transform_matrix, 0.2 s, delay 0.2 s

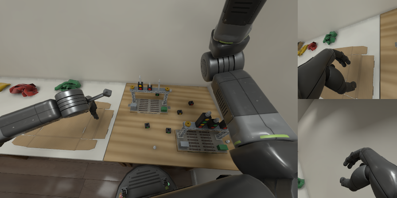R 435 -32 627, 54 49 -69, 55 41 73, 31, tips 14 23 124, 24 70 125, 6 70 125, -10 40 66, -22 39 59. L 431 192 146, -1 0 -100, -93 -37 1, 50, tips 15 -14 125, 24 -79 125, 7 -80 125, -10 -40 66, -21 -39 60. Base. Head -11 46. Camera 106 -14 583, 63 -13 -76, -19 -98 1
right matrix: -0.638 0.551 0.539 0.435 0.769 0.411 0.490 -0.032 0.048 0.726 -0.686 0.627; gripper: 0.031; thumb: 0.014 0.023 0.124; index: 0.024 0.070 0.125; middle: 0.006 0.070 0.125; ring: -0.010 0.040 0.066; little: -0.022 0.039 0.059
left matrix: 0.367 -0.930 -0.009 0.431 -0.930 -0.367 0.002 0.192 -0.005 0.007 -1.000 0.146; gripper: 0.050; thumb: 0.015 -0.014 0.125; index: 0.024 -0.079 0.125; middle: 0.007 -0.080 0.125; ring: -0.010 -0.040 0.066; little: -0.021 -0.039 0.060
base: 0.000 0.000 0.000
head: -0.193 0.796

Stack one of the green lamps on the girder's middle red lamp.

right matrix: -0.638 0.550 0.538 0.435 0.768 0.410 0.491 -0.033 0.049 0.727 -0.685 0.627; gripper: 0.032; thumb: 0.015 0.023 0.124; little: -0.021 0.039 0.059
left matrix: 0.233 -0.973 -0.003 0.410 -0.973 -0.233 0.003 0.093 -0.004 0.003 -1.000 0.117; thumb: 0.015 -0.015 0.125; little: -0.021 -0.040 0.060
